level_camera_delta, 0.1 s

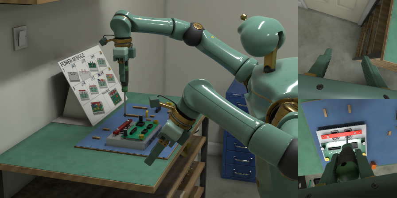R -91 459 1831, 3 100 0, 22 -1 97, 33. L 14 520 1220, -54 83 13, 24 1 97, 60. Camera 702, 0 29 96, 100 -1 0

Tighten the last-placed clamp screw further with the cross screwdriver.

R497498487500449500490 L500500500
